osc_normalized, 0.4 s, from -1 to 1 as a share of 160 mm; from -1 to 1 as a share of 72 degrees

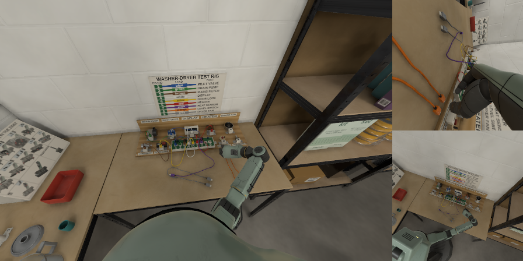R 554 -370 881, 70 -16 -70, 24 97 2, 14, tips 19 33 149, 21 79 150, 8 53 90, -13 48 79. Base. Head -17 46. Camera 108 -24 1627, 67 -20 -72, -29 -96 0

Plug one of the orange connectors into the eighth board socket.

[-0.005, 0.000, -0.013, 0.000, 0.000, 0.000, 0.74, 0.000, 0.000, 0.000, 0.000, 0.000, 0.000, 0.000, 0.000, 0.000, 0.000, 0.000, 0.000, 0.000, 0.000, 0.000, 0.000, 0.000]
